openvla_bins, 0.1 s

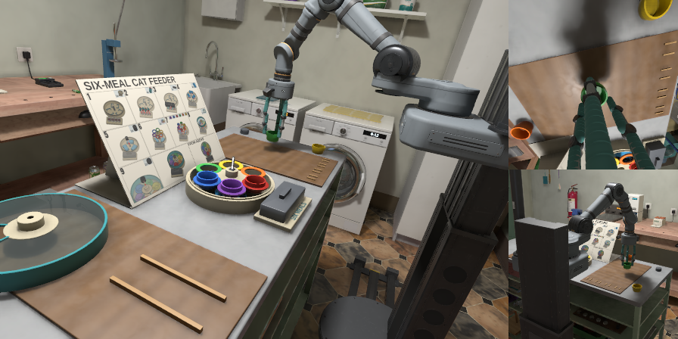R 77 -153 1206, -13 91 39, 99 8 15, 56. Base. Camera 409, 13 -91 -39

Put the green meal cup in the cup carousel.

119 132 111 127 129 128 107 128 128 128
